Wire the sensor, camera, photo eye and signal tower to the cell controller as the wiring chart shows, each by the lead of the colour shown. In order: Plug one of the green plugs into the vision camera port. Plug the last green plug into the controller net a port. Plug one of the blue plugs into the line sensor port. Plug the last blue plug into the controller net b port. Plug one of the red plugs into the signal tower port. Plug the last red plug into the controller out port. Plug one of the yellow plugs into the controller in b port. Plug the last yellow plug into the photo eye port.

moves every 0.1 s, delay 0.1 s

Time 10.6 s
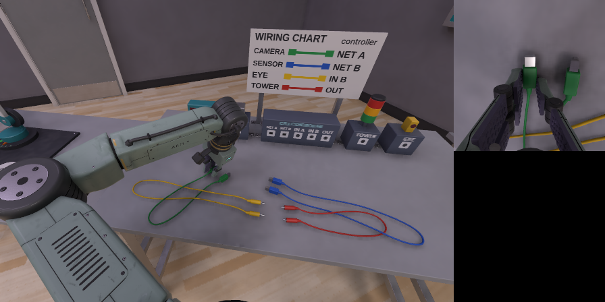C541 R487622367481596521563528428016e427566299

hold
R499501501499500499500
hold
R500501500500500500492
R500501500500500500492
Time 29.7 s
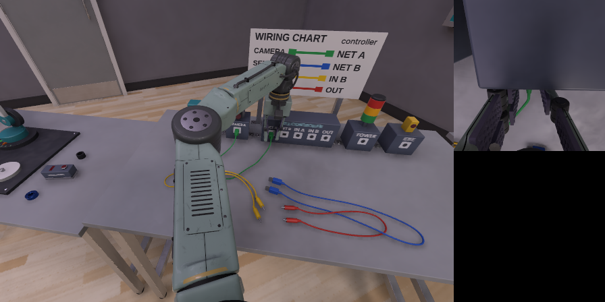C541 R541613402499600500599501485027e484563333

R499480491506494498500
R497475485511488495500
R497478478514482493500
R496485467515475490500e447484475
R498491457514471488500e449484471
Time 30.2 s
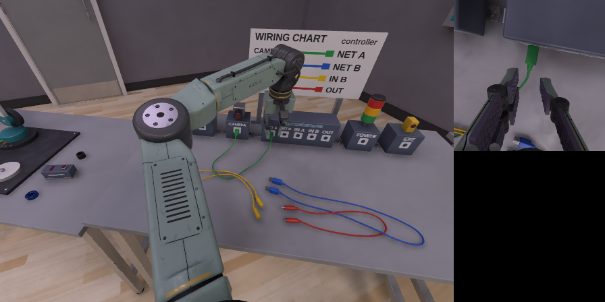C541 R540603395505598518600494505027e470556328

R498496449508469487500e456486471
R498500447503469487500e465499478
R498504447499469487500e472511485
R498506447497468486500e475509485
R499510448496469485500e478505484
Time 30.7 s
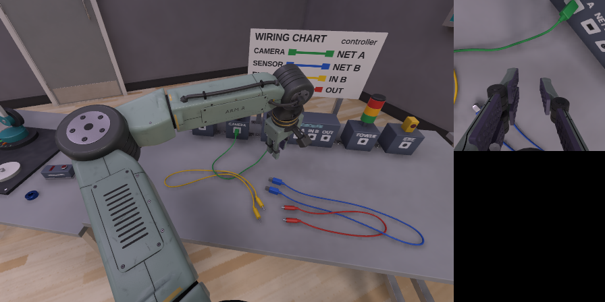C541 R538603368512593534578470556027e449553315

R500514452497471485500e481505485
R502521467499476487500e485508490
R503524482500482489500e492511496
R503516494500491494500e497508500
hold
